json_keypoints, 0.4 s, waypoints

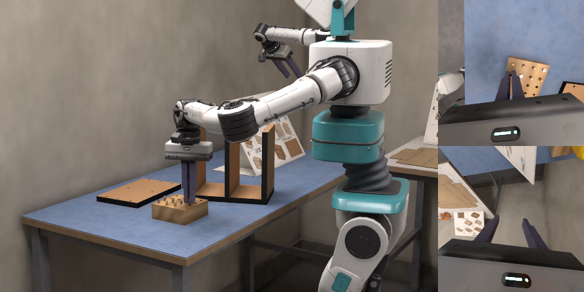R 399 -760 327, -36 -61 -71, 86 -51 1, 66. L 448 271 68, 0 0 -100, 99 13 0, 6. Base. Camera -254 1935 605, 34 -92 -21, -94 -34 0
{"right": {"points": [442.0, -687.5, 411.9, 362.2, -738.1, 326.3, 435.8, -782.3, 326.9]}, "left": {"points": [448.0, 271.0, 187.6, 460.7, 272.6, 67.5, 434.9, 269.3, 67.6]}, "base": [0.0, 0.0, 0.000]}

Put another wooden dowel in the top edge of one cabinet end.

{"right": {"points": [441.9, -687.5, 411.9, 362.2, -738.1, 326.3, 435.7, -782.3, 326.9]}, "left": {"points": [470.6, 192.2, 313.5, 480.5, 193.4, 193.5, 460.7, 190.9, 193.5]}, "base": [0.0, 0.1, 0.000]}
